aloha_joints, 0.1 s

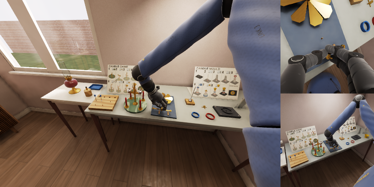R joints 129 16 -138 120 -74 13 -52, 662 -248 873, 6 -50 -87, -67 -67 33, 0, tips 0 -10 176, 15 3 175, -15 16 179. Torso joints 542. Base. Head -7 34. Camera 144 -15 1375, 82 -10 -57, -12 -99 0
[2.253, 0.283, -2.411, 2.100, -1.289, 0.230, -0.911, 0.00, 0.000, -0.010, 0.176, 0.015, 0.003, 0.175, -0.015, 0.016, 0.179, 0.542, 0.000, 0.000, 0.000, -0.125, 0.600]

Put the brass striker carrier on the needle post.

[2.297, 0.293, -2.381, 2.097, -1.285, 0.253, -1.015, 0.00, 0.000, -0.001, 0.172, 0.015, 0.002, 0.175, -0.015, 0.002, 0.174, 0.542, 0.000, 0.000, 0.000, -0.124, 0.600]
